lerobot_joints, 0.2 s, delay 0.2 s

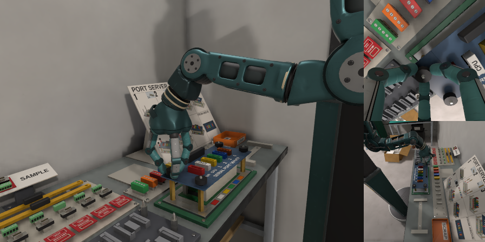R joints 55 -15 115 12 -62 162, 253 -215 90, 0 1 -100, -77 63 1, 23, tips 0 -21 152, 16 10 151, -17 10 152. Torso joints 813. Base. Camera 415 270 320, -35 -91 -22, -93 37 -3
{"j1.pos": 55.5, "j2.pos": -15.0, "j3.pos": 115.4, "j4.pos": 11.8, "j5.pos": -62.5, "j6.pos": 162.0, "grip.pos": 16, "thumb_x.pos": 0.0, "thumb_y.pos": -21.3, "thumb_z.pos": 151.7, "index_x.pos": 16.5, "index_y.pos": 9.5, "index_z.pos": 151.2, "middle_x.pos": -17.1, "middle_y.pos": 9.9, "middle_z.pos": 151.8, "t1.pos": 812.7, "forward.pos": 0.0, "left.pos": 0.0, "turn_left.pos": 0.0}

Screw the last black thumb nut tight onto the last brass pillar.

{"j1.pos": 64.0, "j2.pos": -10.4, "j3.pos": 111.5, "j4.pos": 34.7, "j5.pos": -81.3, "j6.pos": 119.5, "grip.pos": 18, "thumb_x.pos": 0.0, "thumb_y.pos": -22.0, "thumb_z.pos": 151.6, "index_x.pos": 17.4, "index_y.pos": 10.2, "index_z.pos": 151.1, "middle_x.pos": -17.7, "middle_y.pos": 10.6, "middle_z.pos": 151.7, "t1.pos": 812.7, "forward.pos": 0.0, "left.pos": 0.0, "turn_left.pos": 0.0}
